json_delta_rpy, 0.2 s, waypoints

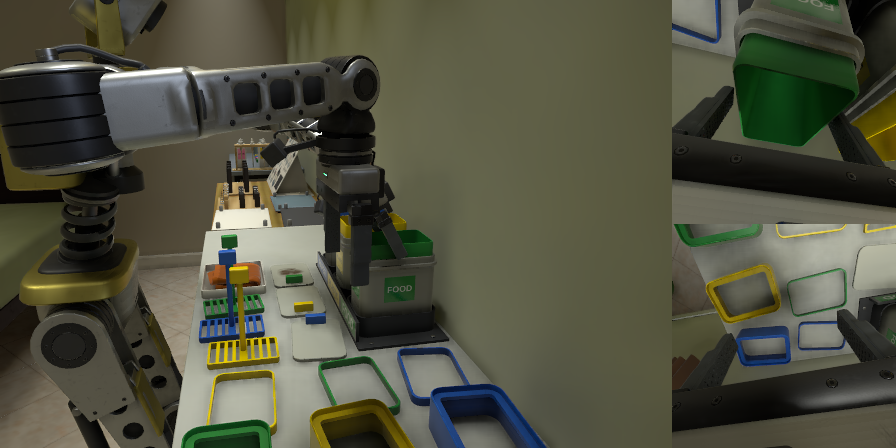R 355 -415 252, 0 0 -100, 0 100 0, 110. L 525 -144 173, 47 -3 -88, 6 100 0, 104. Base. Camera 194 -959 457, 25 93 -27, 96 -26 0

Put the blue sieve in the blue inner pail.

{"right": {"position": {"x": 0.0, "y": 0.0, "z": 0.1}}, "left": {"position": {"x": -7.0, "y": 0.0, "z": 18.0}, "rotation": {"roll": 0.0, "pitch": 0.2, "yaw": 0.0}}}
